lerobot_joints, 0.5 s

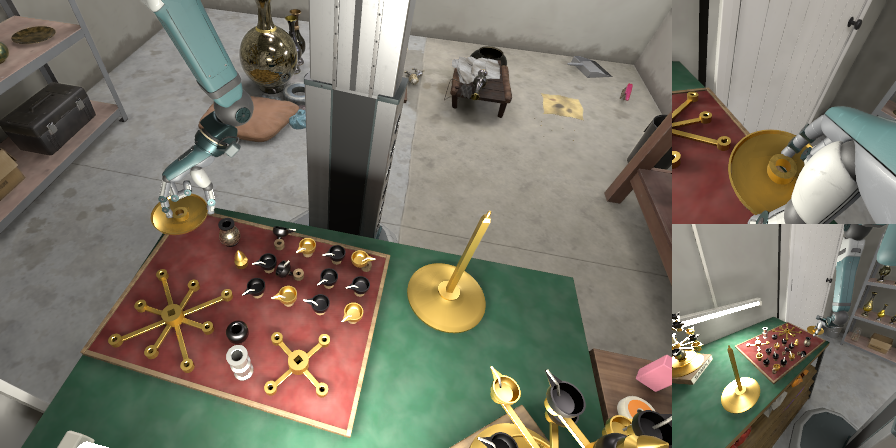R joints 32 97 100 -64 34, 434 -200 90, 38 15 -91, 52 -85 7, 45, tips 14 5 124, 15 86 125, 6 45 63. Torso joints 970. Base. Camera 844 251 700, -61 -19 -77, -33 94 3
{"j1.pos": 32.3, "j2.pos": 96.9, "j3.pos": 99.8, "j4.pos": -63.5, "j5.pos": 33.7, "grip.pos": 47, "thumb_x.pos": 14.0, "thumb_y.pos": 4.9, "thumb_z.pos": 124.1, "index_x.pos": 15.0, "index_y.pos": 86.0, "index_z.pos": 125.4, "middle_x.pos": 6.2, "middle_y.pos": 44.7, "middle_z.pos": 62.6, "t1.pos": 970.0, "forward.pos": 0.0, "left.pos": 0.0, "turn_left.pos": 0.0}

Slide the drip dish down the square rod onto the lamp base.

{"j1.pos": 23.7, "j2.pos": 89.9, "j3.pos": 111.2, "j4.pos": -68.0, "j5.pos": 34.1, "grip.pos": 32, "thumb_x.pos": 15.4, "thumb_y.pos": 28.7, "thumb_z.pos": 122.2, "index_x.pos": 16.7, "index_y.pos": 63.9, "index_z.pos": 123.4, "middle_x.pos": 6.3, "middle_y.pos": 44.3, "middle_z.pos": 62.9, "t1.pos": 970.1, "forward.pos": 0.0, "left.pos": 0.0, "turn_left.pos": 0.0}
